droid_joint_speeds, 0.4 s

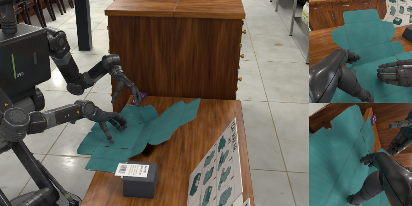R joints 64 13 -91 92 50 -36 -30, 432 148 18, 52 17 -84, -28 96 2, 96, tips 17 -9 122, 23 102 125, 4 105 125, -13 105 122, -28 103 103. L joints -5 26 20 133 46 -80 40, 387 281 111, 19 -55 -81, -94 -33 1, 96, tips 15 13 123, 21 -104 125, 4 -106 125, -12 -107 122, -28 -104 102. Torso joints 296. Base. Camera 1431 -1106 929, -48 76 -43, 84 53 0

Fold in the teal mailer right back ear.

[0.06, 0.15, 0.20, 0.19, 0.14, -0.27, 0.36, 0.01, -0.009, -0.005, 0.002, -0.012, 0.031, -0.004, 0.000, 0.001, 0.001, 0.000, 0.003, 0.000, -0.003, 0.000, 0.000, 0.00, 0.00, 0.00, 0.00, 0.00, 0.00, -0.01, 0.00, 0.000, 0.000, 0.000, -0.001, 0.003, 0.002, 0.000, 0.000, 0.000, 0.000, 0.000, 0.000, 0.000, 0.000, 0.000, 0.001, 0.000, 0.000, 0.000]
